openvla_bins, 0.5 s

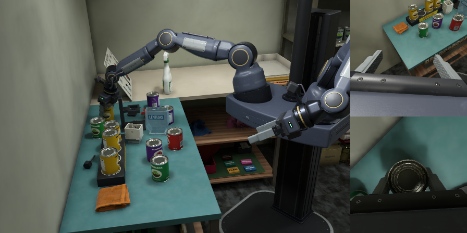R -353 -27 1706, -26 78 57, 48 -41 78, 67. L 238 51 964, -80 38 46, 42 -19 89, 110. Base. Camera 766, -4 -90 -44

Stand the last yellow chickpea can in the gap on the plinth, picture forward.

127 93 108 128 127 128 132 128 128 128 128 128 128 255 128 128 128
